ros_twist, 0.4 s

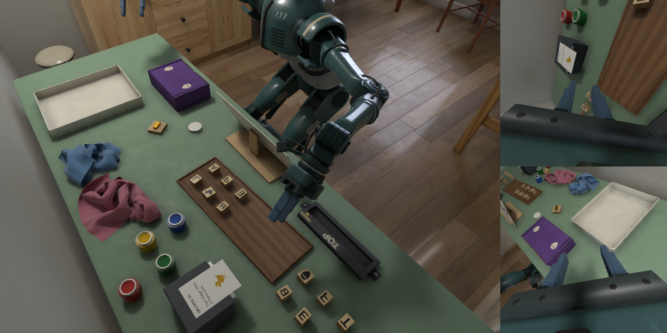R 572 -284 223, 38 66 -65, 87 -50 0, 60. L 515 721 153, 73 20 -65, -63 -17 -76, 29. Base. Camera 748 1050 788, -29 -58 -76, -89 46 -1

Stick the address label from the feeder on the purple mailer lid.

right_twist: {linear: {x: 0.000, y: 0.000, z: 0.000}, angular: {x: 0.00, y: 0.00, z: 0.00}}
right_gripper: {position: 0.060}
left_twist: {linear: {x: 0.000, y: 0.000, z: 0.000}, angular: {x: 0.00, y: 0.00, z: 0.00}}
left_gripper: {position: 0.029}
cmd_vel: {linear: {x: 0.032, y: 0.142}, angular: {z: -0.185}}
